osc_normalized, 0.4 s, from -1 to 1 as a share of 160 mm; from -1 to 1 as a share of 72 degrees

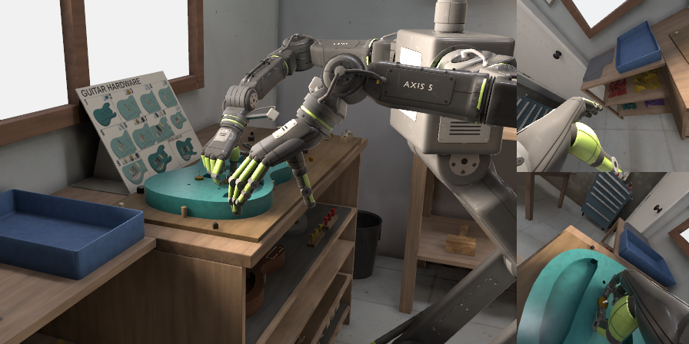R 510 -69 51, -1 0 -100, 52 85 -1, 7, tips 18 31 106, 18 62 107, 7 45 63, -10 42 57, -22 42 51. L 419 421 184, 0 0 -100, -99 -11 0, 96, tips 15 12 123, 21 -106 124, 4 -106 125, -13 -107 122, -28 -104 102. Base. Camera 468 1281 496, -3 -96 -29, -100 2 1

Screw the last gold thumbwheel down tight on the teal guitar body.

[0.002, -0.002, 0.001, -0.003, -0.004, -0.380, 1.00, 0.000, 0.000, 0.000, 0.000, 0.000, 0.000, 0.000, 0.000, 0.000, 0.001, 0.009, -0.008, 0.000, 0.000, 0.000, 0.000, 0.000, 0.000, 0.000, 0.000, 0.000, -1.00, 0.000, 0.000, 0.000, 0.000, 0.000, 0.000, 0.000, 0.000, 0.000, 0.000, 0.000, 0.000, 0.000, 0.000, 0.000, 0.000, 0.000, 0.000]
